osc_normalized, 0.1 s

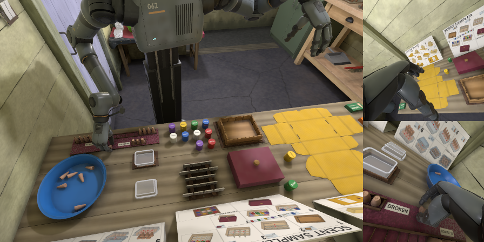R 292 -384 845, -1 1 -100, 89 -46 -2, 10, tips 16 28 124, 25 65 125, 6 44 75, -13 40 66. L 371 420 1226, 1 0 -100, -98 -17 -1, 96, tips 17 13 122, 29 -106 123, 6 -107 125, -18 -107 121. Base. Camera 796 -207 1551, -59 21 -78, 35 94 -1

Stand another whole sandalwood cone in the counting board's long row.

[-0.003, -0.015, -0.004, 0.082, 0.020, -0.014, 0.79, 0.000, 0.000, 0.000, 0.000, 0.000, 0.000, 0.000, 0.000, 0.000, 0.000, 0.000, 0.000, 0.000, 0.000, 0.000, 0.000, 0.000, 0.000, -1.00, 0.000, 0.000, 0.000, 0.000, 0.000, 0.000, 0.000, 0.000, 0.000, 0.000, 0.000, 0.000, 0.000, 0.000, 0.000]
